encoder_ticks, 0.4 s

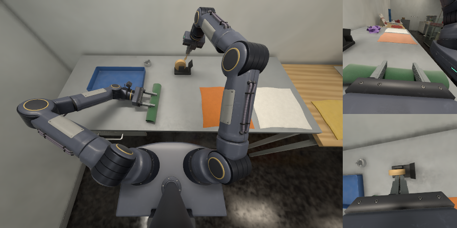R joints -15 52 -7 46 -8 63 12, 703 -104 1032, 34 17 -92, -1 -98 -19, 2. L joints 56 62 51 101 9 55 65, 430 106 903, -9 -97 -24, -100 9 0, 70. Torso joints 495. Base. Head 0 63. Camera 37 1 1489, 45 0 -89, 0 -100 0
1879,2644,1965,2573,1962,2770,2188,2,2680,2758,2631,3195,2145,2676,2782,70,495,0,0,2048,2047,2765

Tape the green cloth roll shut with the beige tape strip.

1894,2503,2005,2843,2025,2607,2218,0,2680,2758,2631,3196,2145,2676,2782,70,495,0,0,2048,2047,2765
